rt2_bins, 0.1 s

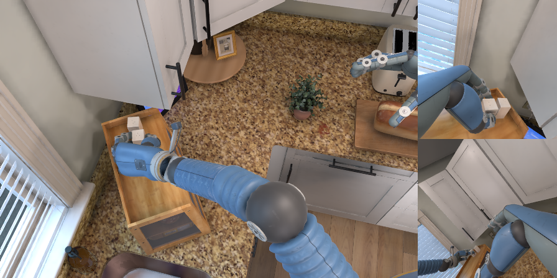R 592 -100 612, 9 96 -25, 99 -5 15, 154, tips 26 -17 196, 37 167 199, 7 168 200, -22 168 194. L 924 523 379, 69 -26 -68, -35 -94 0, 34, tips 27 -43 198, 42 -103 200, 12 -103 199, -18 -68 91. Camera 195 585 1542, 46 -20 -87, -47 -88 -5

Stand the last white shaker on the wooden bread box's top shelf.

0 128 128 128 128 128 128 0 128 128 128 128 128 128 128 128 128 128 128 128 128 128 128 128 128 128 223 128 128 128 128 128 128 128 128 128 128 128 128
